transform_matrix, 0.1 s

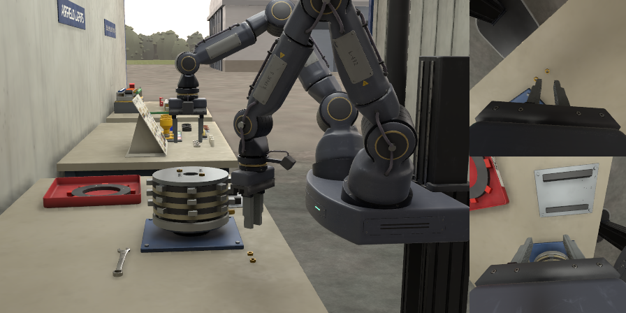R 491 -297 1041, 0 0 -100, -100 0 0, 62. L 353 161 918, 0 0 -100, 66 75 0, 24. Base. Camera 516 1374 1289, -10 -98 -18, -100 10 0
right matrix: 0.005 -1.000 0.001 0.491 -1.000 -0.005 0.003 -0.297 -0.003 -0.001 -1.000 1.041; gripper: 0.062
left matrix: -0.748 0.664 -0.004 0.353 0.664 0.748 0.004 0.161 0.005 0.000 -1.000 0.918; gripper: 0.024
base: 0.000 0.000 0.000

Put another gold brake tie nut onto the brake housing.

right matrix: 0.005 -1.000 0.002 0.490 -1.000 -0.005 0.003 -0.297 -0.003 -0.002 -1.000 1.041
left matrix: -0.838 0.546 0.003 0.353 0.546 0.838 0.003 0.161 -0.001 0.004 -1.000 0.875
